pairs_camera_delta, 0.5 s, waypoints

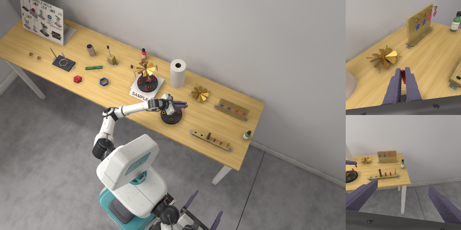R 158 399 1181, 50 -40 77, 76 63 -16, 128. L 80 -66 1708, 74 -1 67, 35 86 -38, 11. Base. Camera 1642, 2 -41 -91

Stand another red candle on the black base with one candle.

R: position x=+0 y=+0 z=+0 rotation rx=-0.1 ry=+0.0 rz=+0.0 | L: position x=-85 y=-23 z=+29 rotation rx=+0.4 ry=-3.7 rz=-8.4 grip=-4 | base forward=+0 left=+0 turn_left=+0.0
